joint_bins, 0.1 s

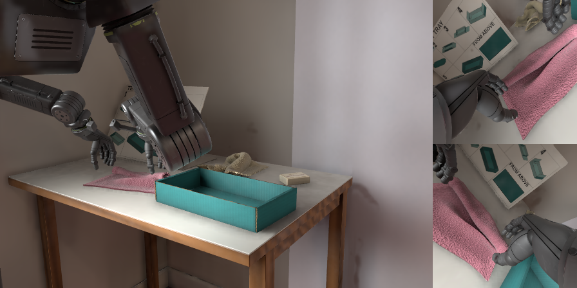R joints 23 8 -58 95 -3 -74 47, 457 51 802, 1 0 -100, 97 23 1, 41, tips 13 13 104, 18 67 105, 3 67 105, -11 68 102, -23 69 92. L joints 35 60 -78 117 11 -59 80, 423 229 797, -1 0 -100, -100 -3 1, 42, tips 13 -12 105, 18 -67 106, 3 -67 105, -10 -67 102, -23 -69 91. Torso joints 768. Base. Camera -332 -656 1082, 82 53 -20, 54 -84 -1

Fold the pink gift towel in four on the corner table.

128 128 128 128 128 128 128 131 128 128 128 128 128 128 128 128 128 128 128 128 128 128 128 127 128 128 128 125 128 130 136 128 128 128 128 128 128 128 128 128 128 128 128 128 128 128 128 128 128 128
